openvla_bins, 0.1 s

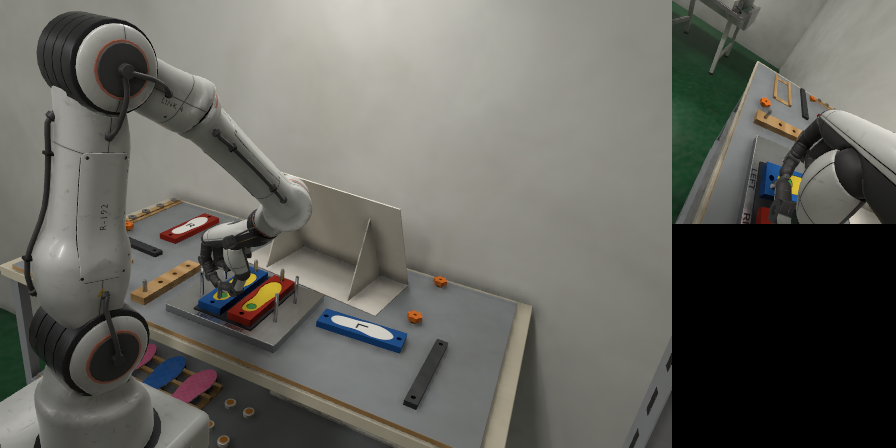R -243 138 1093, -17 88 45, -73 -42 54, 0, tips 24 53 154, 27 78 156, 9 65 89, -14 61 79, -32 60 72. Base. Camera 683, 11 -91 -39

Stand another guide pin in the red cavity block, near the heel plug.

138 134 128 128 126 128 0 128 128 128 128 128 128 128 128 128 128 128 128 128 128 128 128 128 128
